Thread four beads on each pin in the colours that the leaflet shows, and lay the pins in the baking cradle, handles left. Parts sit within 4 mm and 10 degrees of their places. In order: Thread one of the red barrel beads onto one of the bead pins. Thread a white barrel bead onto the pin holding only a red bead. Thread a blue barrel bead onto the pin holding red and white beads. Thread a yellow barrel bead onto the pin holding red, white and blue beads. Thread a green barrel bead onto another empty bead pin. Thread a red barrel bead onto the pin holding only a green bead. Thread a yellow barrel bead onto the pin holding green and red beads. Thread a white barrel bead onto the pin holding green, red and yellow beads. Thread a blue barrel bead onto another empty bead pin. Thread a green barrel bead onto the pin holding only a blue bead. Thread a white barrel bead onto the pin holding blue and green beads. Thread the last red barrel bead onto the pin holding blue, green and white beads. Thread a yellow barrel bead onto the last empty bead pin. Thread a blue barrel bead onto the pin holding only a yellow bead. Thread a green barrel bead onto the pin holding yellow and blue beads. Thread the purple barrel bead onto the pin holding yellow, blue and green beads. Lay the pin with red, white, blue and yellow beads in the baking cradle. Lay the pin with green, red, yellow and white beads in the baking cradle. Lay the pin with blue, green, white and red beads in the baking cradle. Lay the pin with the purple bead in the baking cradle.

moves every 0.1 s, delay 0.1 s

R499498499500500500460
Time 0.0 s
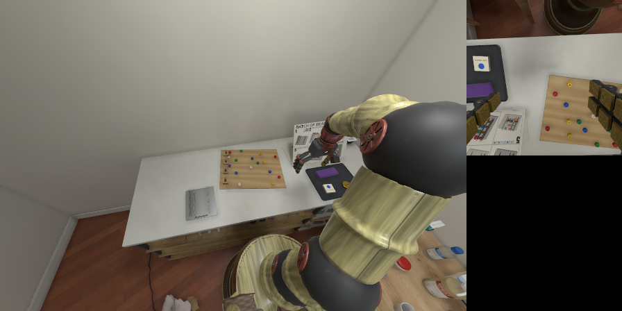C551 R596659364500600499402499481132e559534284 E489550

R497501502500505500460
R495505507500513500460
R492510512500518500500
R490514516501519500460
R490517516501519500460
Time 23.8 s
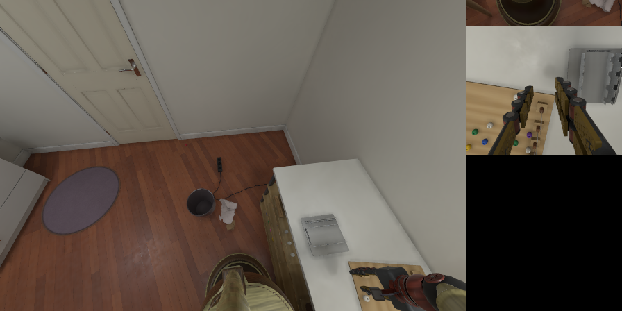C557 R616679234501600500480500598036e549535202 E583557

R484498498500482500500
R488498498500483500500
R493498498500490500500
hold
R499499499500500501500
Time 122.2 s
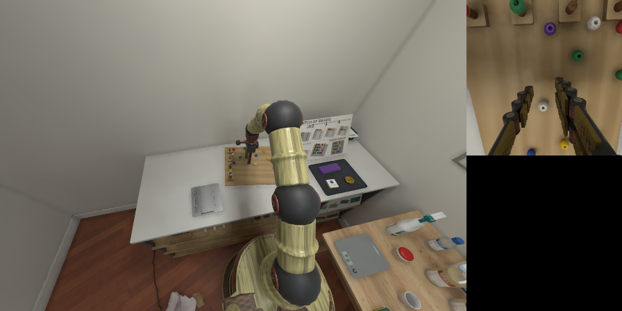C551 R532714419499600500496500600036e539570343 E489551

R553498521
R552499521
R551499521
R551498521
R551498521
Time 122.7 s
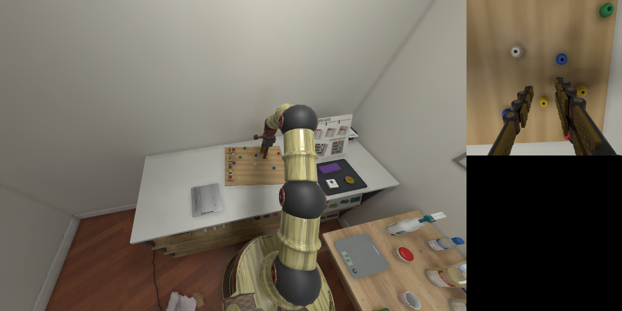C551 R560714431499600500496500600036e554578349 E489551

R551499520
R549502519
R539505516
R526509510
R512506504
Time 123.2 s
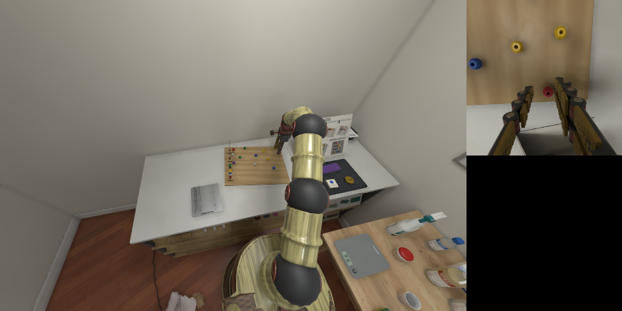C551 R585716442499600500496500600036e567590354 E489551

R503500501
hold
hold
hold
hold
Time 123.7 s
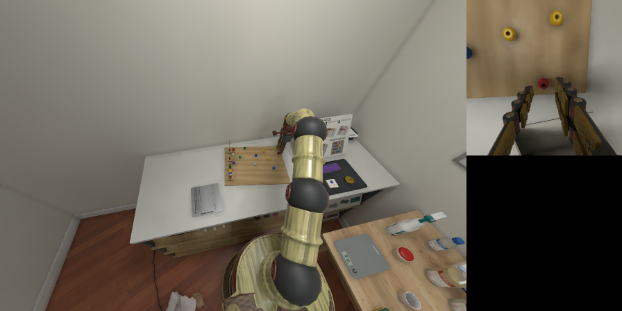C551 R589717444499600500496500600036e569593355 E489551

R498498499
hold
R498498498
hold
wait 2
R498507499
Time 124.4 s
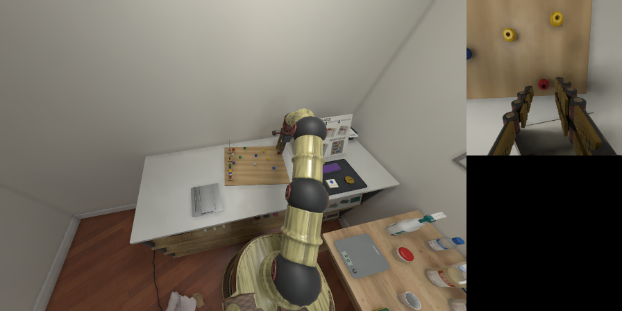C551 R589718443500600500496500600036e569593355 E489551

R497517499
R497517498
R498509499
R499501499
hold
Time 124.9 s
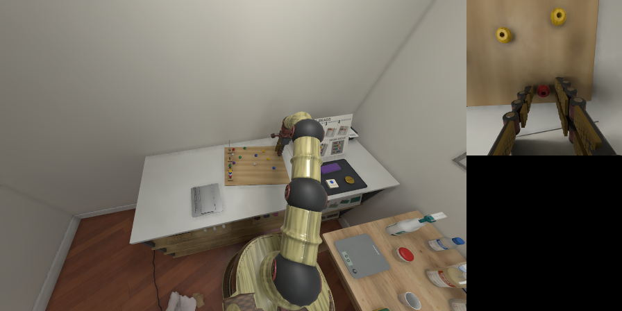C551 R588724443499600500496500600036e569597356 E489551

hold
R500498499500500499480
hold
R499498499500500500500
hold
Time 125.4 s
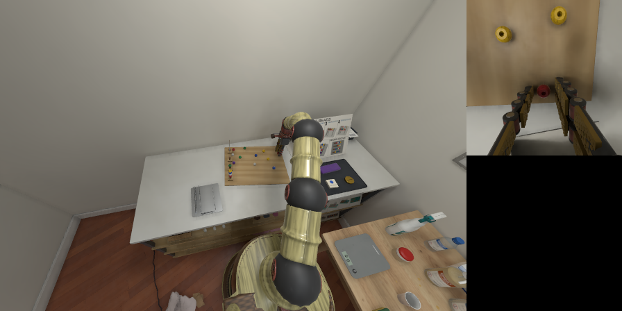C551 R588724444500600500496500600036e569597357 E489551

R499498498
hold
hold
hold
R498496498500500500495
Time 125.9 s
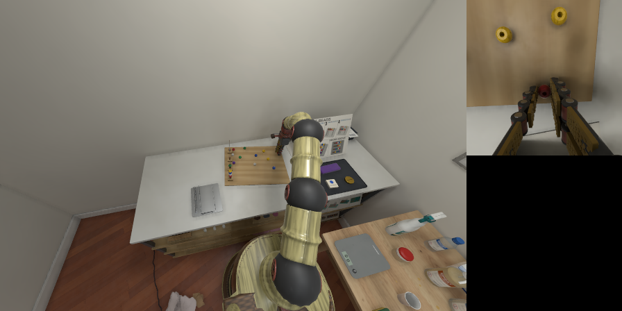C551 R588724443500600500496500600020e569597357 E489551

R494485496
R487474494
R474469488
R461473482
R455477480
